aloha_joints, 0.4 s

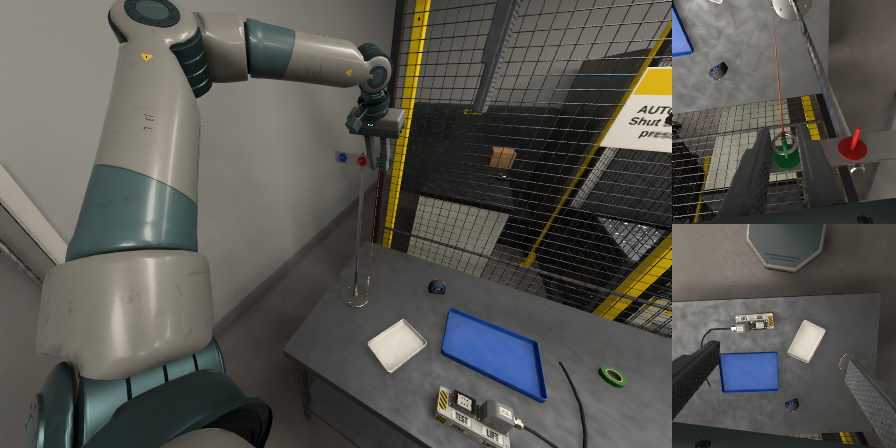R joints 155 3 -112 71 -25 101 -119, 440 52 1607, 0 0 -100, 0 100 0, 128. L joints -32 138 38 94 -72 64 -132, 696 385 1416, 46 9 -88, -19 98 0, 25. Torso joints 879. Camera 123 61 1625, 64 55 -54, 65 -76 0
[-0.559, 2.414, 0.670, 1.638, -1.250, 1.109, -2.306, 0.20, 2.699, 0.046, -1.952, 1.234, -0.435, 1.755, -2.075, 1.00, 0.879]

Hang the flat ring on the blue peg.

[-0.528, 2.403, 0.663, 1.681, -1.252, 1.118, -2.283, 0.12, 2.698, 0.046, -1.952, 1.234, -0.436, 1.755, -2.075, 1.00, 0.879]
